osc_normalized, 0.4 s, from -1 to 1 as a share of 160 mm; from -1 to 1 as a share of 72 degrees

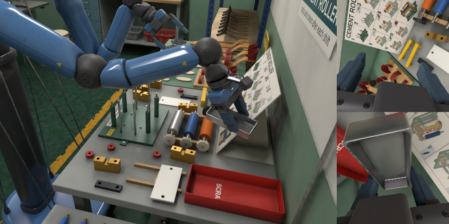R 799 -104 1030, 49 3 -87, 38 89 25, 57. L 535 240 1131, 78 0 -62, -61 -18 -77, 94. Base. Camera 745 -787 1467, -18 82 -54, 97 24 3

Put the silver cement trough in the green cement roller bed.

[-0.327, 0.068, 0.019, 0.251, 0.077, -0.369, 0.06, 0.000, 0.000, 0.000, 0.000, 0.000, 0.000, -1.00, 0.000, 0.000, 0.000]
